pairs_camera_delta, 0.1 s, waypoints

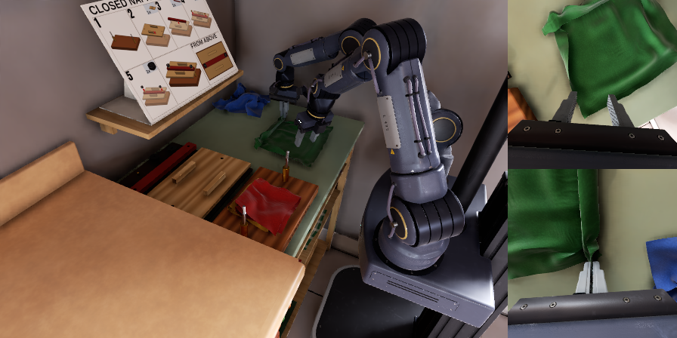R 122 -223 1362, 3 75 65, -90 -26 35, 2. L 171 -96 1115, -15 60 78, 88 -29 39, 51. Base. Camera 680, 1 -79 -61

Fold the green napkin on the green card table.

R: position x=+0 y=+1 z=+0 rotation rx=+0.2 ry=-0.5 rz=+0.0 grip=+17 | L: position x=+1 y=+0 z=-1 rotation rx=+0.0 ry=+0.5 rz=+0.6 | base forward=+0 left=+0 turn_left=+0.0
